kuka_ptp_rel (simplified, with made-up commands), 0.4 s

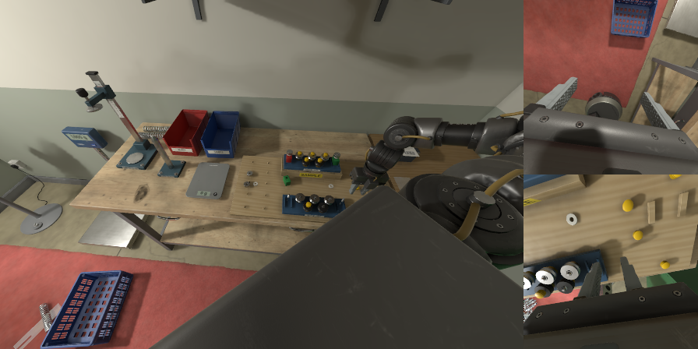R joints 86 100 -113 118 -66 -11 -37, 217 -576 104, 0 0 -100, -61 -79 0, 34. L joints -69 125 14 45 -49 47 142, 446 758 215, 2 1 -100, 79 -61 1, 110. Torso joints 907. Base. Head -32 52. Camera 88 -40 701, 54 -33 -78, -54 -84 -1

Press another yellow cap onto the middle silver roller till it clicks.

R: PTP_REL {A1 -2.99, A2 0.47, A3 -5.66, A4 -11.41, A5 10.08, A6 3.63, A7 -11.93}
L: PTP_REL {A1 -0.26, A2 0.05, A3 -0.05, A4 -0.34, A5 0.20, A6 0.31, A7 0.01}
